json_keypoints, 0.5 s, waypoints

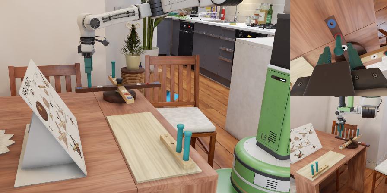R 806 -376 160, 0 0 -100, -31 -95 0, 42. Base. Camera 1037 975 485, -34 -88 -32, -93 36 2
{"arm": {"points": [805.8, -376.2, 279.5, 815.6, -346.4, 159.6, 796.1, -405.6, 159.5]}, "base": [0.0, 0.0, 0.000]}

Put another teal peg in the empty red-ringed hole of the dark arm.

{"arm": {"points": [788.5, -312.8, 336.2, 797.9, -284.4, 216.3, 779.4, -340.8, 216.2]}, "base": [0.1, -0.2, 0.000]}
